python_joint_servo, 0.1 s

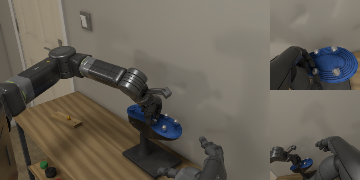R joints 38 38 -15 108 -77 53 -146, 463 -99 356, -21 95 -22, 93 27 25, 96, tips 15 -12 123, 21 106 124, 4 106 125, -13 107 122, -28 104 102. L joints 101 51 -98 106 59 -96 103, 513 297 204, 1 -1 -100, -66 -75 0, 10, tips 17 -29 106, 18 -65 107, 7 -43 74, -10 -40 66, -21 -39 59. Torso joints 301. Base. Camera 246 -622 785, 20 88 -43, 97 -24 -6
right.servo_j([0.664, 0.661, -0.255, 1.893, -1.336, 0.924, -2.550])
right.gripper.move(0.096)
right.move_thumb(0.015, -0.012, 0.123)
right.move_index(0.021, 0.106, 0.124)
right.move_middle(0.004, 0.106, 0.125)
right.move_ring(-0.013, 0.107, 0.122)
right.move_little(-0.028, 0.104, 0.102)
left.servo_j([1.755, 0.889, -1.705, 1.853, 1.023, -1.670, 1.798])
left.gripper.move(0.010)
left.move_thumb(0.017, -0.029, 0.106)
left.move_index(0.018, -0.065, 0.107)
left.move_middle(0.007, -0.043, 0.074)
left.move_ring(-0.010, -0.040, 0.066)
left.move_little(-0.021, -0.039, 0.059)
torso.move(0.301)
base.move(0.000, 0.000, 0.000)

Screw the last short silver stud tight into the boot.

right.servo_j([0.665, 0.661, -0.255, 1.893, -1.336, 0.924, -2.549])
left.servo_j([1.782, 0.726, -1.760, 1.670, 1.183, -1.894, 2.208])
left.move_thumb(0.017, -0.030, 0.106)
left.move_index(0.017, -0.065, 0.107)
left.move_middle(0.007, -0.043, 0.073)
left.move_little(-0.021, -0.039, 0.058)
